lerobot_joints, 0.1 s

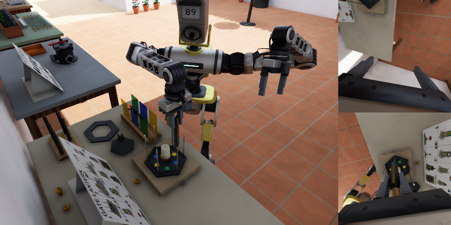R joints 118 -1 -108 48 -56 96 -4, 520 0 333, -3 2 -100, 77 -64 -3, 25. L joints 154 78 -110 118 -73 104 -94, 347 340 403, 39 0 -92, -65 71 -28, 110. Torso joints 356. Base. Camera 1136 116 873, -77 -18 -62, -21 98 -1
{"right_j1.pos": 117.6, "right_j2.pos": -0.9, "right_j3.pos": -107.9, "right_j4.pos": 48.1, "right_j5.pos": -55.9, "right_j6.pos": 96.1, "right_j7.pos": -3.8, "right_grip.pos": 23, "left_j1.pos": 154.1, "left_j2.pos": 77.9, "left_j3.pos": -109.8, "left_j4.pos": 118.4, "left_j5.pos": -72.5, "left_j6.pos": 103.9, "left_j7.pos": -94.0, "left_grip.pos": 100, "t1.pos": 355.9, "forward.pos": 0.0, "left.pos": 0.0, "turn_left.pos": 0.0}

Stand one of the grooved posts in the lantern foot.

{"right_j1.pos": 117.2, "right_j2.pos": -0.6, "right_j3.pos": -108.2, "right_j4.pos": 49.0, "right_j5.pos": -56.4, "right_j6.pos": 95.3, "right_j7.pos": -3.5, "right_grip.pos": 1, "left_j1.pos": 154.0, "left_j2.pos": 77.9, "left_j3.pos": -109.9, "left_j4.pos": 118.4, "left_j5.pos": -72.5, "left_j6.pos": 103.9, "left_j7.pos": -94.0, "left_grip.pos": 100, "t1.pos": 355.9, "forward.pos": -0.1, "left.pos": 0.0, "turn_left.pos": 0.0}
